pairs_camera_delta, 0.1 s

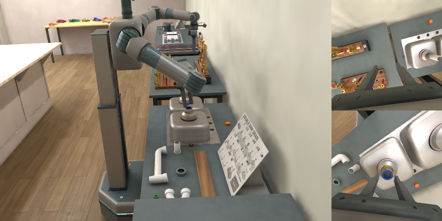R 146 -42 1905, 17 93 32, 63 -35 69, 55. L 228 -483 2365, 4 91 42, -10 42 -90, 67. Base. Camera 984, -4 -91 -42

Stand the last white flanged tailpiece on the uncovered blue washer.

R: position x=+0 y=-1 z=-41 rotation rx=+1.2 ry=-1.8 rz=+1.3 | L: position x=+0 y=+0 z=+0 | base forward=+0 left=+0 turn_left=+0.0
